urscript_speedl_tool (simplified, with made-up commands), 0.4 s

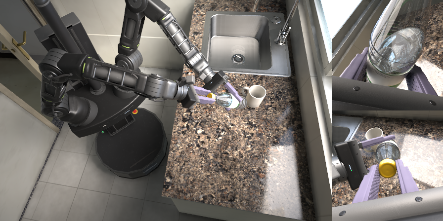R 100 729 461, 74 64 21, 28 -1 -96, 30. L 212 822 479, 62 33 -71, -61 77 -18, 58. Camera 1001, -8 87 49, 100 10 0

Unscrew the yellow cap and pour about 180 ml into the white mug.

right: speedl(in_tool([0.000, 0.000, -0.002, 0.00, 0.00, -1.74]), a=5)
right: rq_move(202)
left: speedl(in_tool([0.000, 0.000, 0.001, -0.01, 0.00, 0.02]), a=5)
left: rq_move(127)
